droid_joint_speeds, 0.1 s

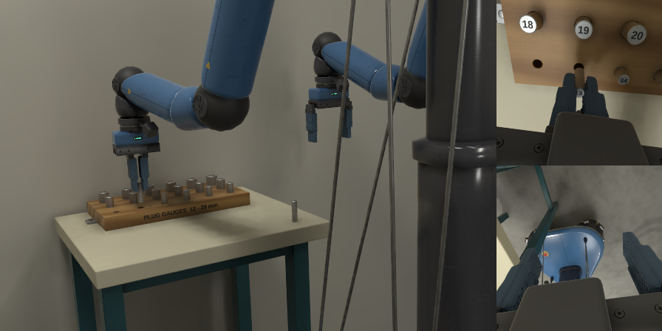R joints -4 17 96 0 -113 4, 525 -183 140, 0 0 -100, 0 -100 0, 94. L joints 14 17 86 0 -102 -18, 525 326 83, 0 0 -100, -7 -100 0, 12. Torso joints 807. Base. Camera -714 649 358, 89 -42 -19, -44 -90 -5

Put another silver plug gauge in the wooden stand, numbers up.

[0.00, -0.01, 0.01, 0.00, 0.00, 0.00, 0.00, 0.00, -0.02, -0.05, 0.00, 0.07, 0.00, 1.00, 0.000, 0.000, 0.000, 0.00]
